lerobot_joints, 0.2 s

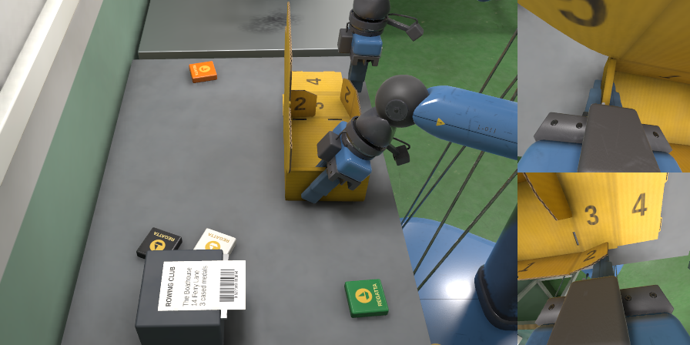R joints -14 -20 119 3 -94 15, 314 -148 847, 6 6 -100, -2 -100 -7, 0. L joints -25 -17 107 -15 -61 28, 418 111 825, 53 0 -85, -2 -100 -1, 13. Torso joints 746. Base. Camera 505 714 1504, 0 -69 -73, -100 1 -1
{"right_j1.pos": -13.7, "right_j2.pos": -20.5, "right_j3.pos": 119.2, "right_j4.pos": 2.8, "right_j5.pos": -94.5, "right_j6.pos": 15.1, "right_grip.pos": 0, "left_j1.pos": -25.3, "left_j2.pos": -17.5, "left_j3.pos": 107.3, "left_j4.pos": -14.8, "left_j5.pos": -61.4, "left_j6.pos": 27.7, "left_grip.pos": 14, "t1.pos": 746.2, "forward.pos": 0.0, "left.pos": 0.0, "turn_left.pos": 0.0}

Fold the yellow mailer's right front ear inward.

{"right_j1.pos": -15.2, "right_j2.pos": -14.0, "right_j3.pos": 114.6, "right_j4.pos": 1.9, "right_j5.pos": -99.0, "right_j6.pos": 16.7, "right_grip.pos": 0, "left_j1.pos": -25.6, "left_j2.pos": -17.8, "left_j3.pos": 106.7, "left_j4.pos": -16.0, "left_j5.pos": -59.5, "left_j6.pos": 28.4, "left_grip.pos": 5, "t1.pos": 746.0, "forward.pos": 0.0, "left.pos": -0.1, "turn_left.pos": 0.0}
